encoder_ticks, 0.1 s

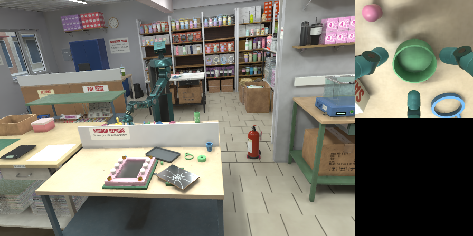R joints 58 47 59 -15 -69 -158, 380 -521 43, 0 0 -100, -19 98 0, 71, tips 0 -44 152, 38 22 152, -38 22 153. Torso joints 655. Base. Camera 2325 -854 827, -86 37 -35, 42 90 -9
2703,2586,2721,1881,1260,250,71,0,-44,152,38,22,152,-38,22,153,655,0,0,2048

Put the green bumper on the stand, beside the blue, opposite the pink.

2703,2580,2702,1879,1285,257,63,0,-39,152,34,20,152,-34,19,153,655,0,0,2048
